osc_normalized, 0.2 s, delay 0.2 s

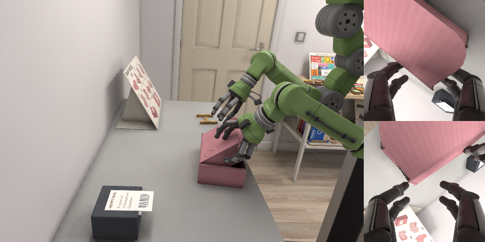R 455 -138 164, 55 19 -81, 40 80 46, 63, tips 18 -39 147, 18 40 147, -18 41 147, -18 -41 147. L 456 48 131, 52 -30 -80, -27 83 -49, 71, tips 18 43 147, 18 -44 147, -18 -44 147, -18 43 147. Base. Camera 615 801 543, -1 -92 -40, -100 -1 6

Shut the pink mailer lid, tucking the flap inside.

[-0.046, 0.037, 0.098, -0.317, 0.106, 0.336, 0.32, 0.001, 0.042, -0.003, 0.000, -0.042, -0.003, 0.000, -0.038, -0.003, 0.000, 0.039, -0.001, 0.000, 0.000, 0.000, 0.000, 0.000, 0.000, -0.07, 0.000, 0.000, 0.000, 0.000, 0.000, 0.000, 0.000, 0.000, 0.000, 0.000, 0.000, 0.000, 0.000, 0.000, 0.000]
